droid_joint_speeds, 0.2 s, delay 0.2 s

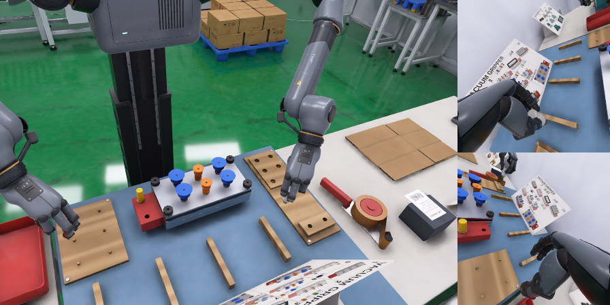R joints 8 100 -53 126 51 -11 22, 425 -334 194, 0 1 -100, 82 57 0, 57, tips 17 10 123, 27 83 125, 6 83 125, -13 41 66. L joints 70 74 -105 109 60 -14 24, 554 214 191, 0 0 -100, -71 71 0, 14, tips 16 -31 123, 25 -60 124, 6 -63 124, -13 -42 57. Torso joints 858. Base. Camera 937 -230 821, -62 39 -68, 46 88 9

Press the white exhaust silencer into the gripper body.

[0.01, -0.01, 0.00, 0.00, 0.01, -0.01, -0.01, 0.41, 0.000, 0.000, 0.000, 0.000, 0.000, 0.000, 0.000, 0.000, 0.000, 0.000, 0.000, 0.000, -0.33, -0.36, 0.34, 0.28, -0.68, -0.49, 0.52, 0.99, 0.000, 0.000, 0.000, 0.000, 0.000, 0.000, 0.000, 0.000, 0.000, 0.000, 0.000, 0.000, 0.000, 0.000, 0.000, 0.00]
